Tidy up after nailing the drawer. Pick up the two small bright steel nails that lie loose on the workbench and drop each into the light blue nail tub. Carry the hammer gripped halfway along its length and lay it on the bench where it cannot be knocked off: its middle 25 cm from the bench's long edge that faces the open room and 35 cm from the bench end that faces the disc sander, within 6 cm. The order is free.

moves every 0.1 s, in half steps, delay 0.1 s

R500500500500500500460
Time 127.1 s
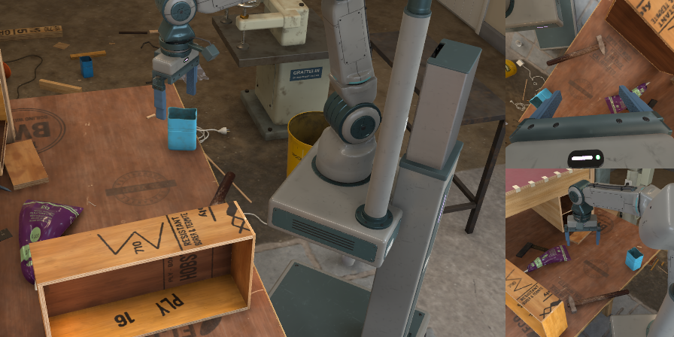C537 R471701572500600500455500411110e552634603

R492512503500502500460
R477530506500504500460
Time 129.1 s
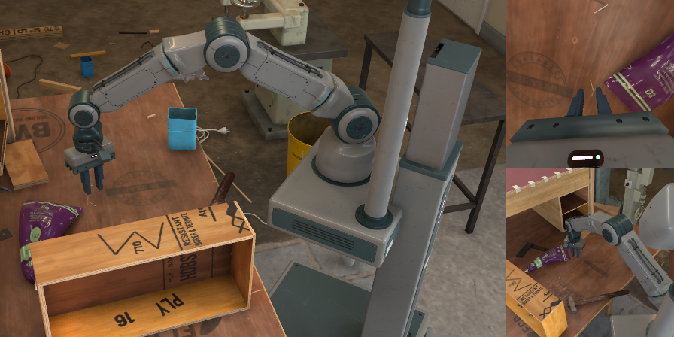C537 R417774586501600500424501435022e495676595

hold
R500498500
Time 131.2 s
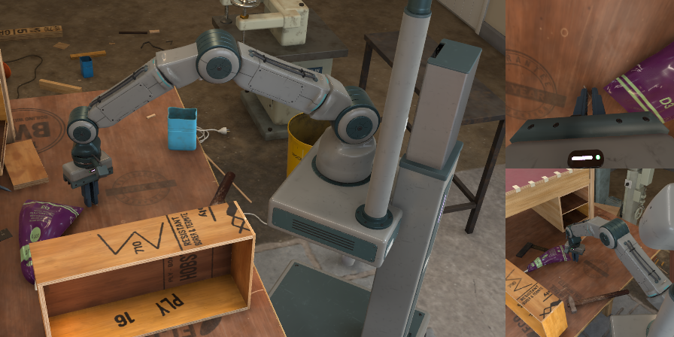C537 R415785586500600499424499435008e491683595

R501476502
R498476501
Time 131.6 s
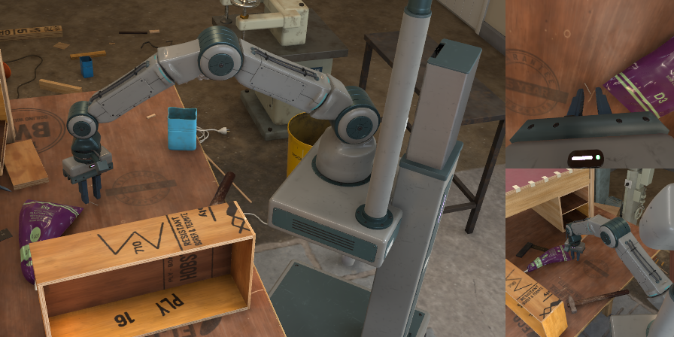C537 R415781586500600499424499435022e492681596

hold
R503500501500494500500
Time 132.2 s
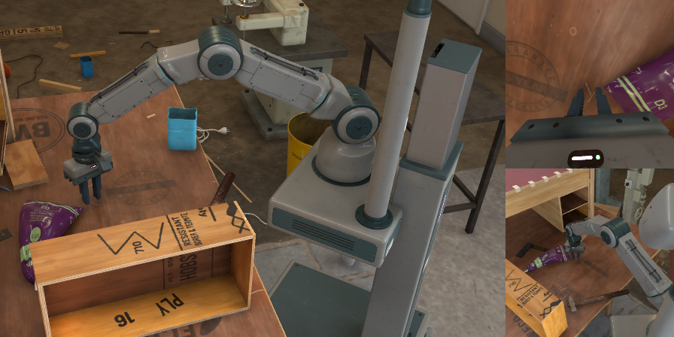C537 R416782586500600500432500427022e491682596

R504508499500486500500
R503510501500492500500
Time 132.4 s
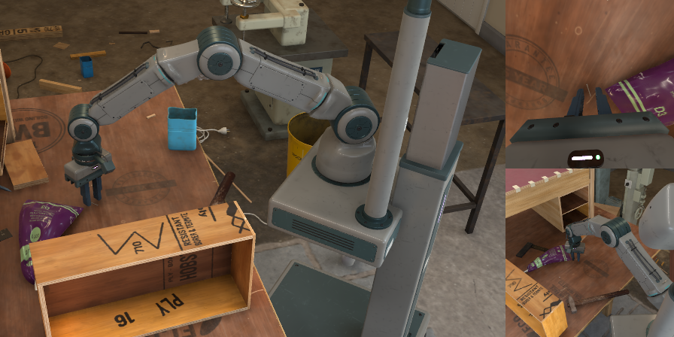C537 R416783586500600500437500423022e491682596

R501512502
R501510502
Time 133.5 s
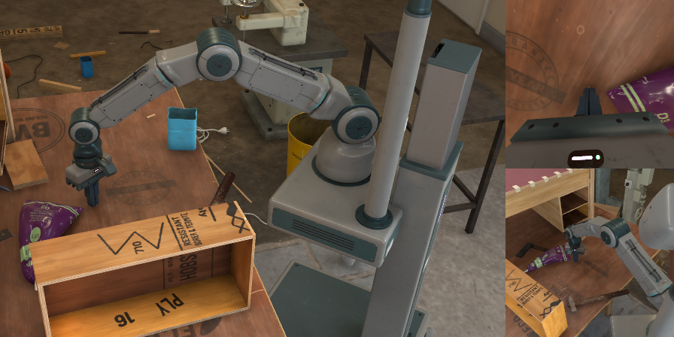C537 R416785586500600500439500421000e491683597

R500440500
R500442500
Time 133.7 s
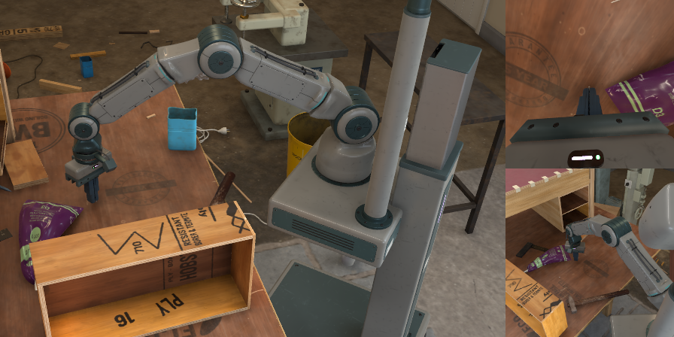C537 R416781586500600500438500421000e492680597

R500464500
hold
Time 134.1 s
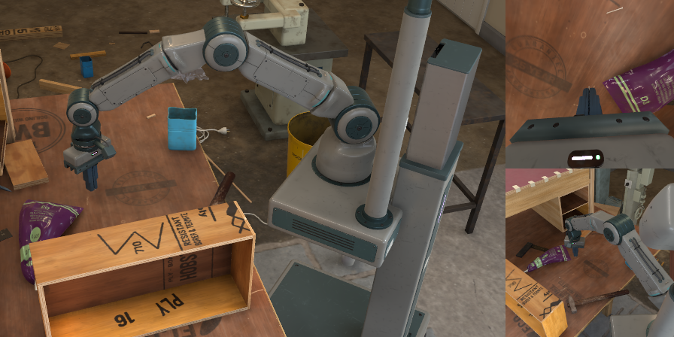C537 R416773586500600500438500421000e494677597

R502498503
R512490518500504500500
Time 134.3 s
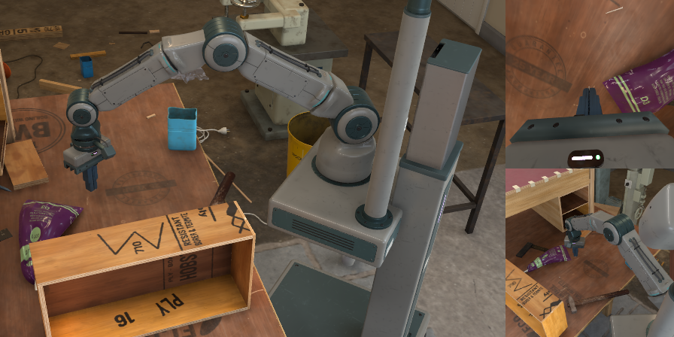C537 R416773586500600500438500421000e494677597

R526480538500508500500
R544468562500514500500
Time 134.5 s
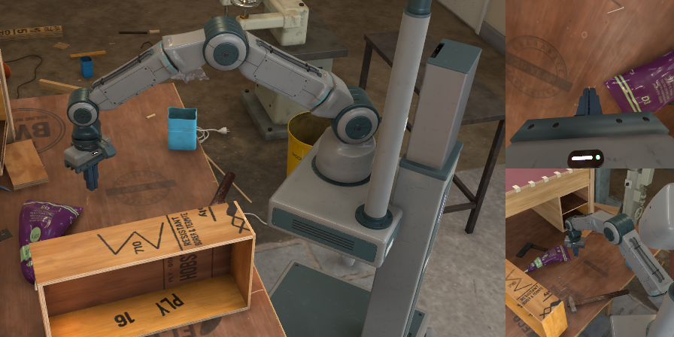C537 R417772587500600500438500422000e495675598

R556462576500518500500
R560456583500518500500
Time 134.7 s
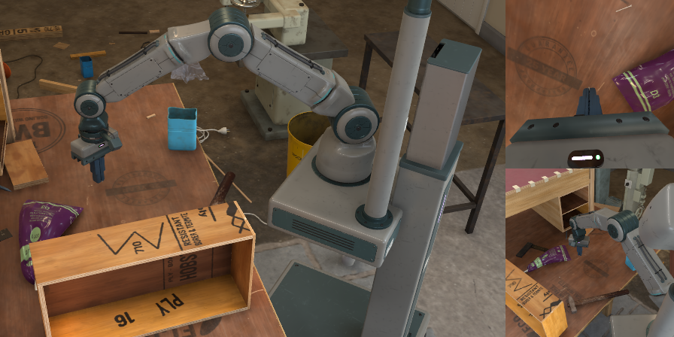C537 R421769593500600500434500425000e498670600

R560456585500518500500
R560456585500518500500
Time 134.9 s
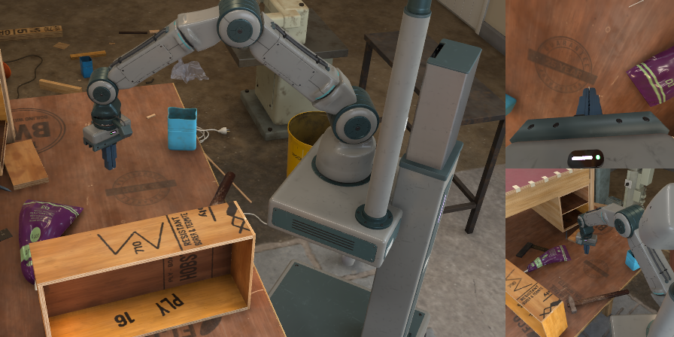C537 R428765602500600500429500429000e503663604

R561456584500520500500
R561456584499520498500
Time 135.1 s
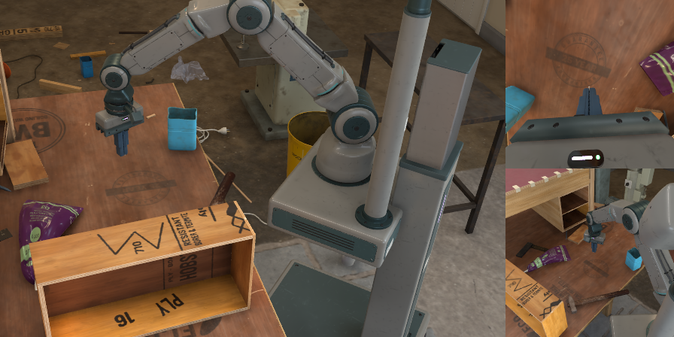C537 R432762609500600500426500433000e509657608

R562458586501518497500
R561462587502518499500
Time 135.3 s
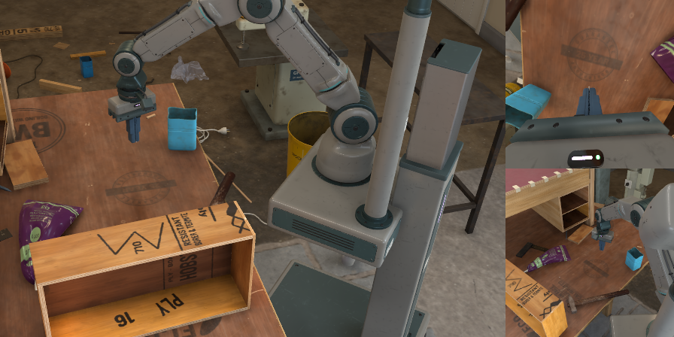C537 R440756620499600500420499440000e515652611

R562468586500518500500
R563478590500520500500
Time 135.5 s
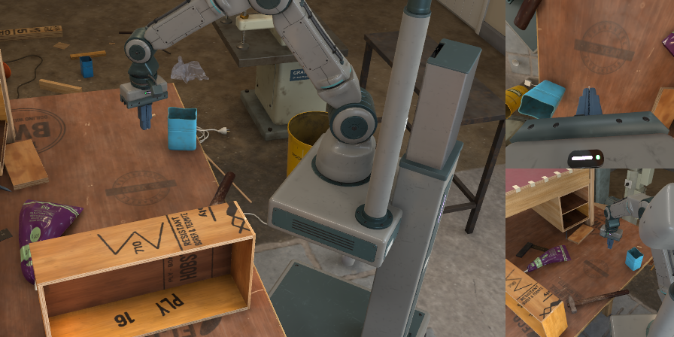C537 R447752629500600500416500445000e520648614

R564488592501520497500
R563500588502520499500
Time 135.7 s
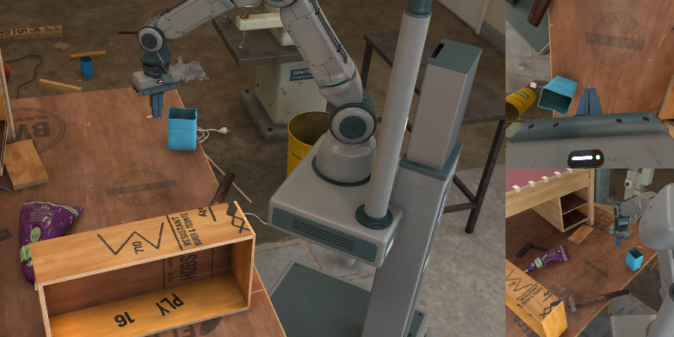C537 R453749638499600500413499451000e525645617

R559516581500518500500
R539536555500512500500
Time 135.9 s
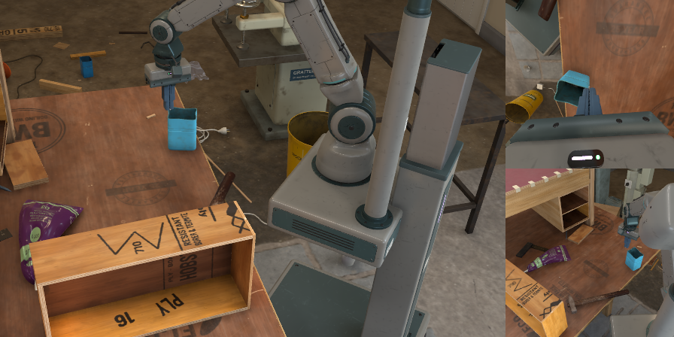C537 R460749647500600500409500458000e528643620

R519546528
R506534506
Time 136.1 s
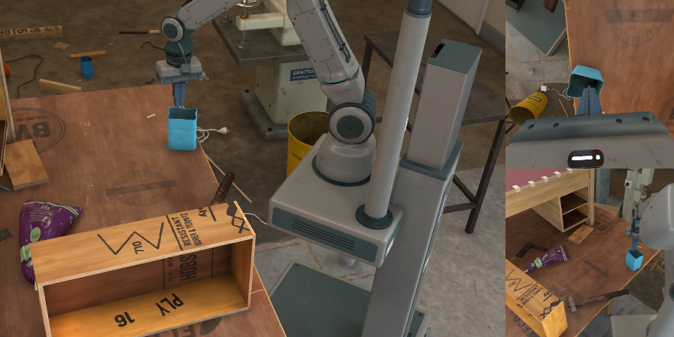C537 R465752654499600500407499462000e529643623

hold
R500500500
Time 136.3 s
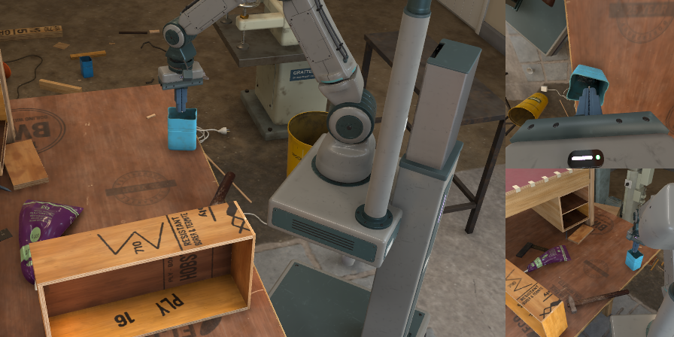C537 R466756655500600500407500463000e527644623

hold
R498500501500500500522
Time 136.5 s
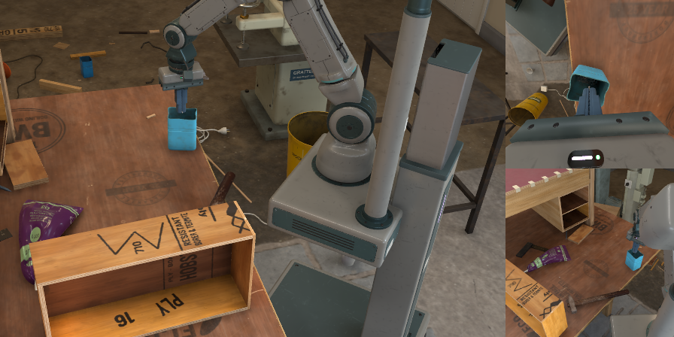C537 R466757655500600500407500463000e527644623

hold
hold
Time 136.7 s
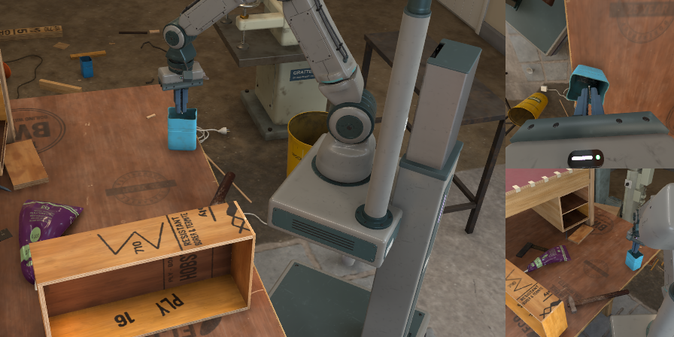C537 R466757655500600500407500463021e527644623

hold
R502496499
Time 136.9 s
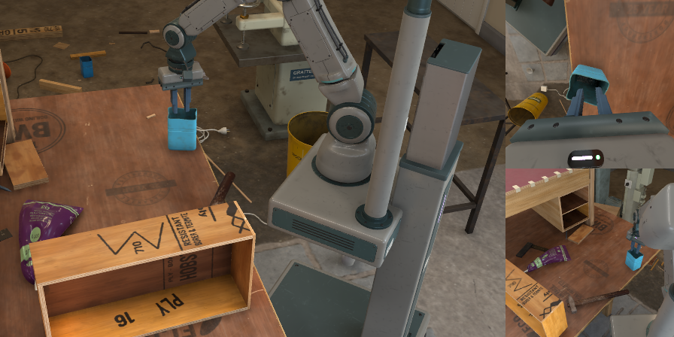C537 R466757655500600500407500463022e527645623

R498478494
R495460482500502500500
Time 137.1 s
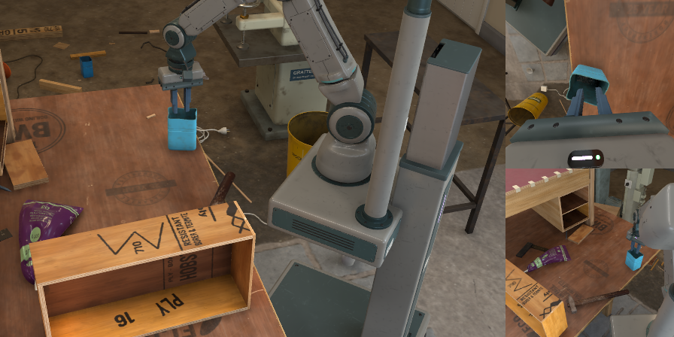C537 R466756655500600500407500463022e527644623

R483462449500510500500
R473476417500516500500
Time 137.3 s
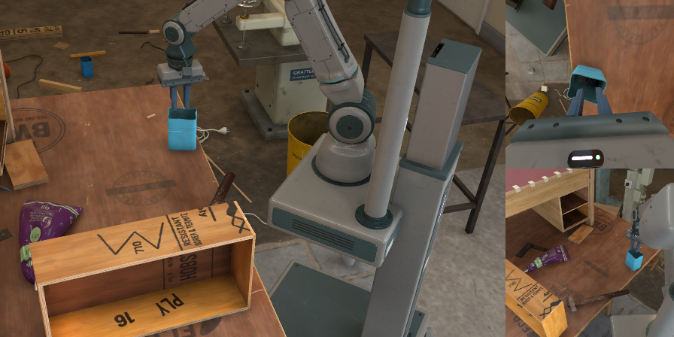C537 R465752653500600500407500463022e529643622

R468490399500520500500
R469498396500520500500
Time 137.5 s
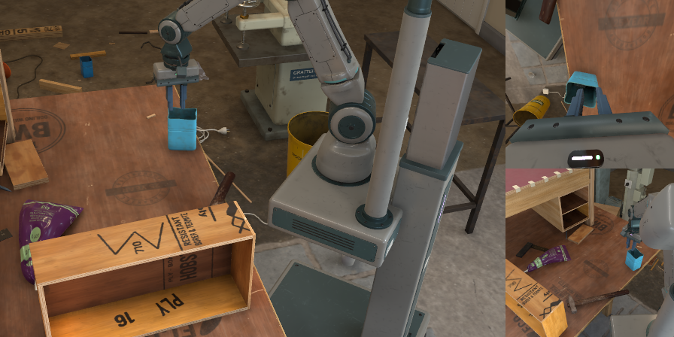C537 R462750645500600500405500468022e530642618

R469506396500520500500
R468514394500520500500
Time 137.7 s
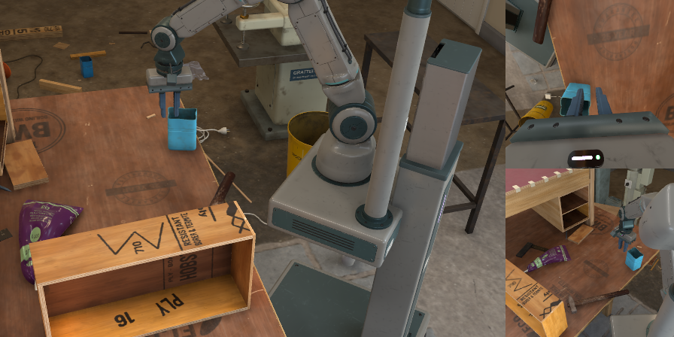C537 R459749634500600500403500476022e529642614

R469518396500520500500
R470522397500520500500
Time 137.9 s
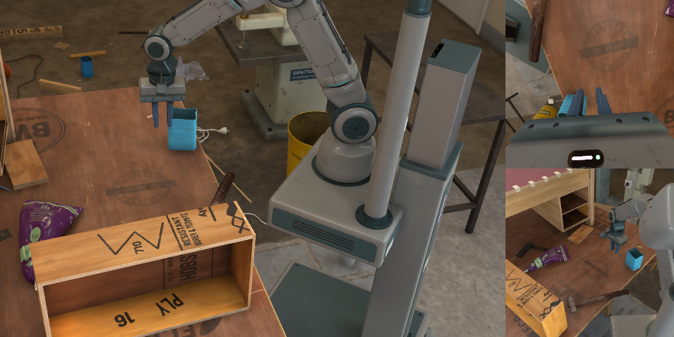C537 R456751623500600500401500483022e527643610

R470526397498520501500
R469526396498518501500
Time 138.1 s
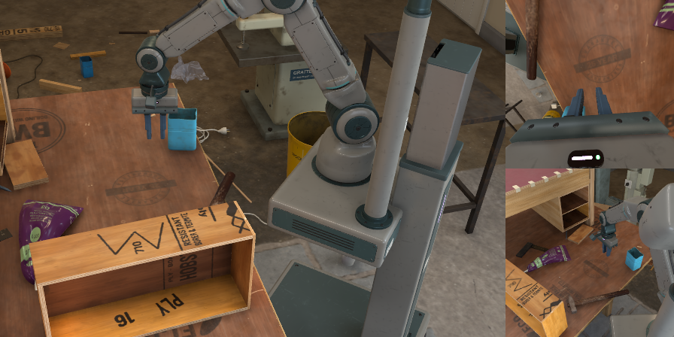C537 R454752615500600501401500488022e524645605

R468526399500518500500
R468526399500520500500
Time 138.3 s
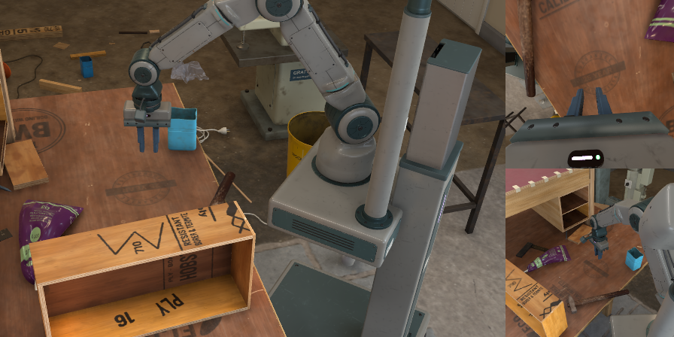C537 R449756602500600500400500497022e521648600

R470526397498520501500
R471528399498520501500
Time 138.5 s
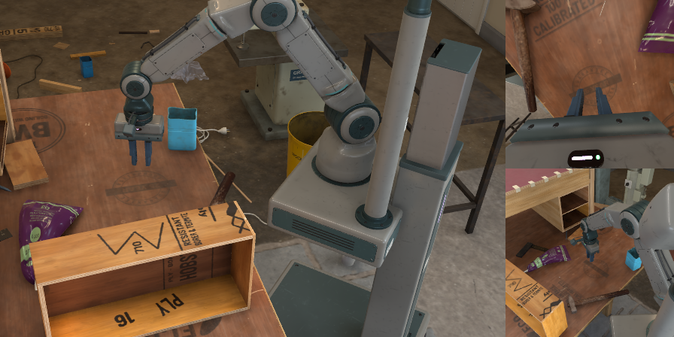C537 R447758594500600501400500502022e518651595

R470534402500520500500
R470540402500520500500
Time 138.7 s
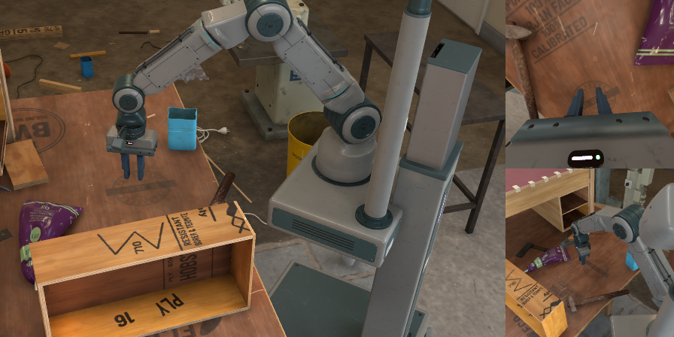C537 R443761580500600500401500512022e515655589

R471544406500520500500
R473548412498518501500
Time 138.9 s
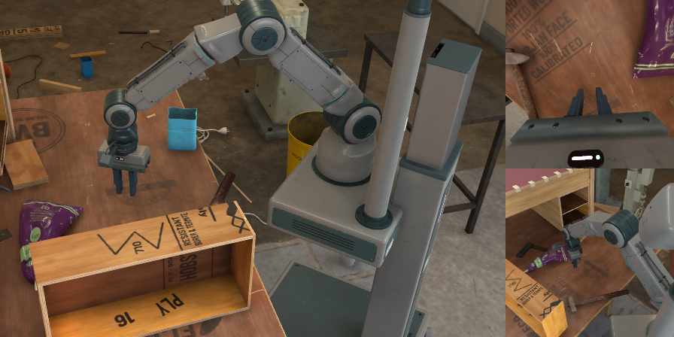C537 R440765570501600500402501519022e512660583

R478544428498516501500
R484536448499512503500
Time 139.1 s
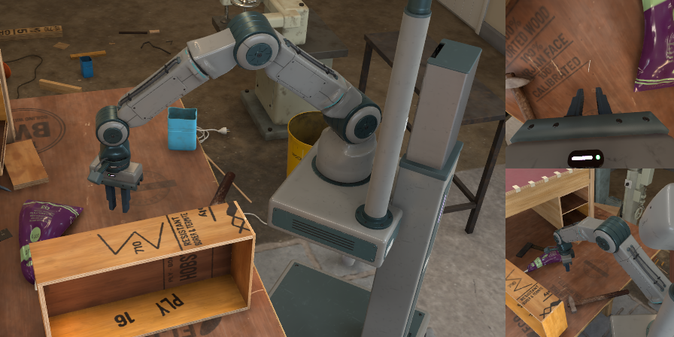C537 R437770561501600500403501526022e509666577

R492518474
R499506491
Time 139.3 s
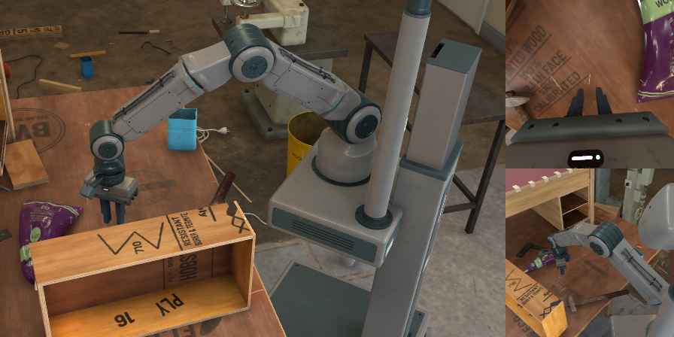C537 R435774555500600500405500530022e507670574

hold
hold
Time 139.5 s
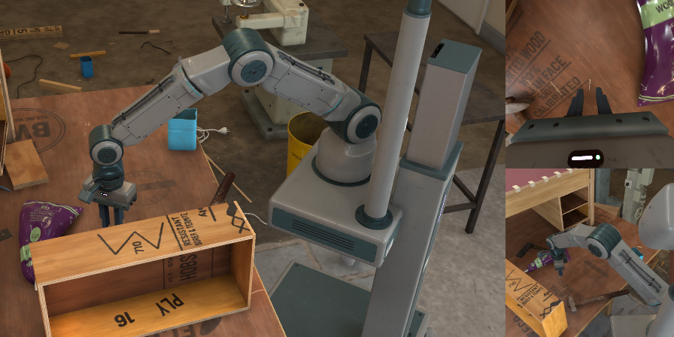C537 R435775553500600500405500531022e507671573

R500520500
R500538500499500498500
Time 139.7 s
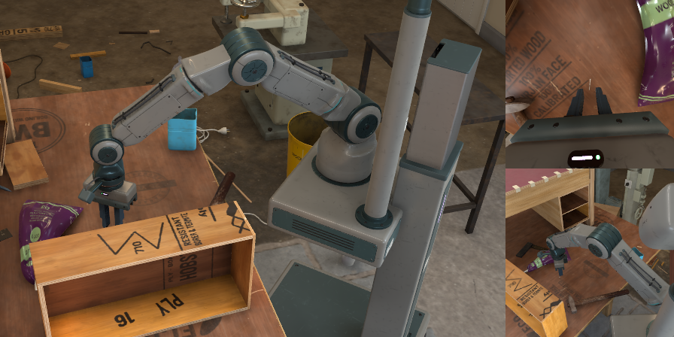C537 R435775553500600500405500531022e507671573

R500546500
R498536501
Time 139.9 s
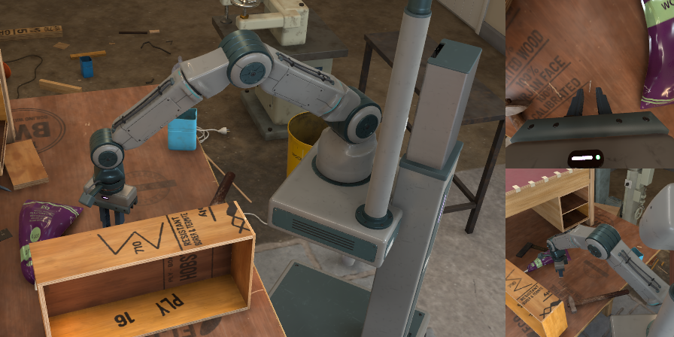C537 R435779553500600500405500531022e505673573

R500526500
R500518500
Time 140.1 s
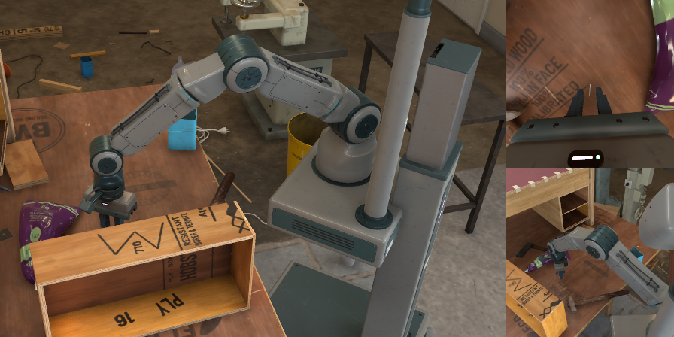C537 R435783553501600500405501531022e504675572

R500510500
hold
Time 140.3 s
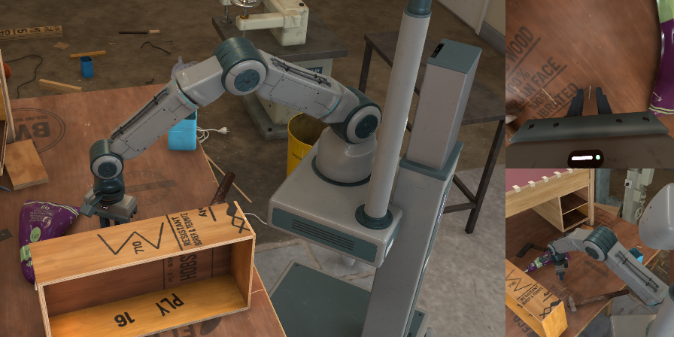C537 R434785553500600500405500531022e503676572

hold
R500502500500500500478
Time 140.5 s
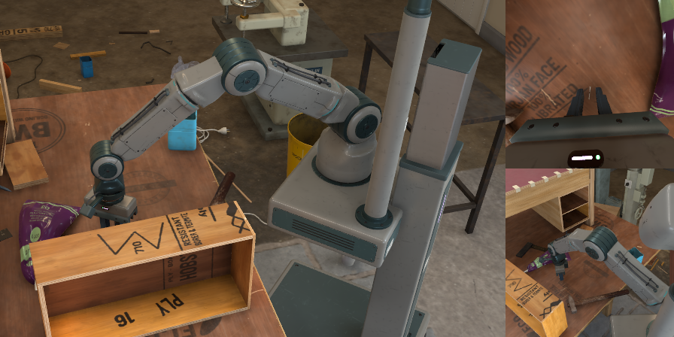C537 R434785553500600500405500531022e503676572

hold
hold
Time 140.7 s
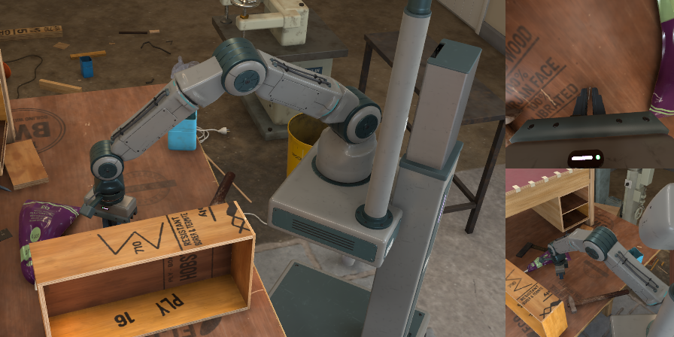C537 R434785553500600500405500531000e503676572

hold
R503488501
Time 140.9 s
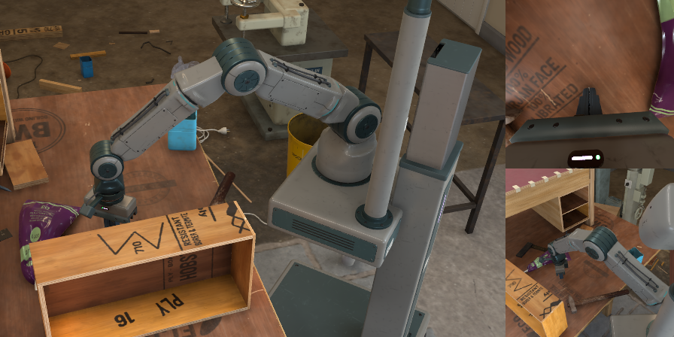C537 R434785553500600500405500531000e503676572

R500466500
R500444500
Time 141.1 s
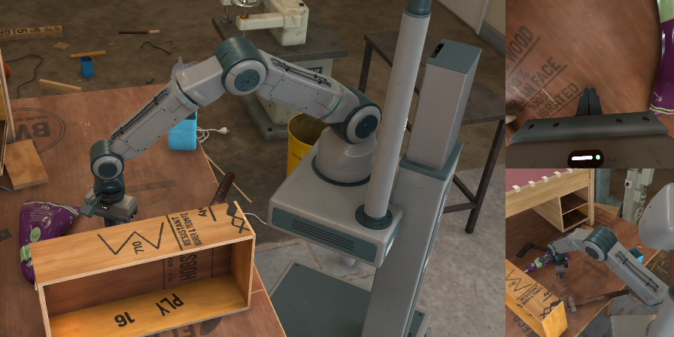C537 R435784553500600500405500531000e503676572

R498438501
R500452500
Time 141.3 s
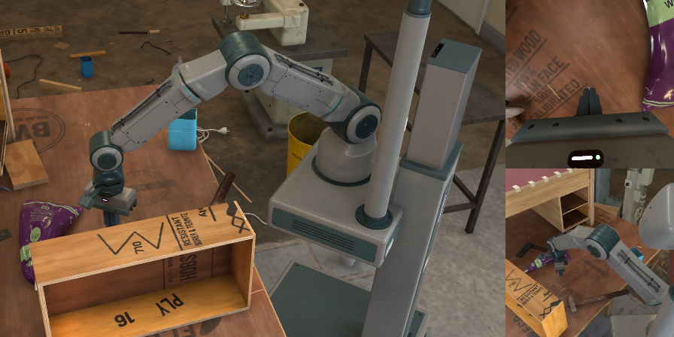C537 R435778553500600500405500531000e505673573

hold
hold
